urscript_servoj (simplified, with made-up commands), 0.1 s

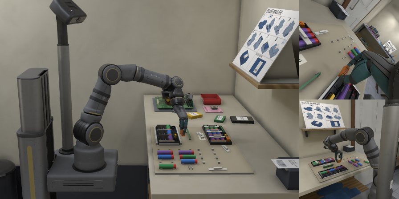R joints -43 18 -24 92 -29 79 107, 473 59 70, 1 1 -100, 17 -99 0, 19, tips 13 17 105, 12 58 105, 5 38 53. Torso joints 386. Base. Camera 264 -1561 668, 3 96 -27, 100 -3 1
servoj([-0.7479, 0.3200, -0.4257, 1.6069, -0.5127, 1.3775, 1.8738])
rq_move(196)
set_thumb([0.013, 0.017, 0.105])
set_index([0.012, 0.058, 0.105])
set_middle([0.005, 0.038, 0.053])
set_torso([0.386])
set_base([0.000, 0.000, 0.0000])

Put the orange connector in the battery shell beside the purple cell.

servoj([-0.7834, 0.3270, -0.4249, 1.6302, -0.4626, 1.4677, 2.0383])
rq_move(244)
set_thumb([0.014, 0.029, 0.103])
set_index([0.014, 0.048, 0.103])
set_base([0.000, 0.000, -0.0004])
